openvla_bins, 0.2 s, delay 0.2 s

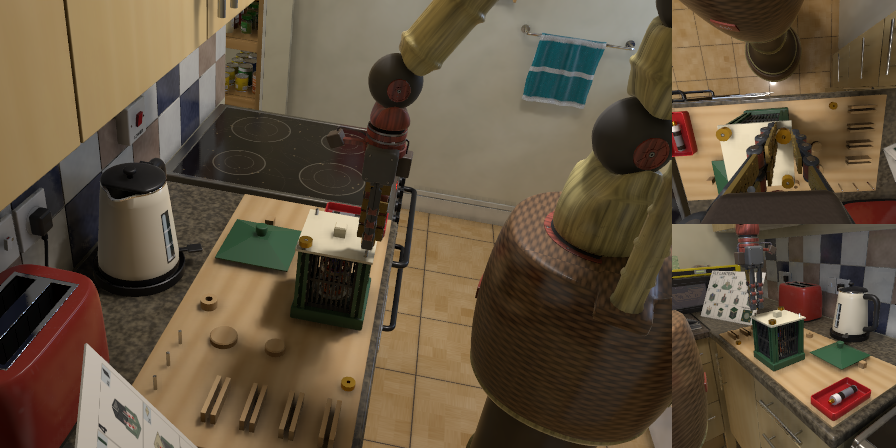R 58 17 1108, -11 83 54, -19 51 -84, 22. Camera 1738, 11 -84 -54

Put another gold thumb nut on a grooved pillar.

128 130 129 128 128 128 23
